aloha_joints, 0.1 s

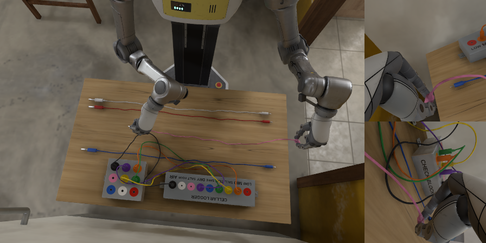R joints 5 10 -45 111 -45 -102 22, 468 -202 59, -1 -66 -75, 100 -4 1, 1, tips 17 38 134, 17 63 135, 7 48 69, -11 46 61. L joints -1 26 14 131 31 -92 20, 484 427 136, 3 -17 -98, -98 -17 0, 3, tips 16 -37 134, 17 -64 135, 7 -48 70, -11 -46 62. Torso joints 831. Base. Camera 748 27 1045, -31 -4 -95, -10 99 -1
[-0.026, 0.455, 0.249, 2.279, 0.543, -1.607, 0.358, 0.03, 0.016, -0.037, 0.134, 0.017, -0.064, 0.135, 0.007, -0.048, 0.070, -0.011, -0.046, 0.062, 0.089, 0.172, -0.781, 1.943, -0.780, -1.784, 0.386, 0.01, 0.017, 0.038, 0.134, 0.017, 0.063, 0.135, 0.007, 0.048, 0.069, -0.011, 0.046, 0.061, 0.831, 0.000, 0.000, 0.000]

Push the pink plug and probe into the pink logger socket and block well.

[-0.026, 0.454, 0.248, 2.278, 0.542, -1.606, 0.357, 0.00, 0.017, -0.043, 0.133, 0.017, -0.059, 0.134, 0.007, -0.048, 0.070, -0.011, -0.046, 0.062, 0.098, 0.139, -0.728, 2.048, -0.694, -1.799, 0.385, 0.00, 0.017, 0.047, 0.131, 0.018, 0.055, 0.132, 0.007, 0.048, 0.068, -0.012, 0.047, 0.061, 0.831, 0.000, 0.000, 0.000]
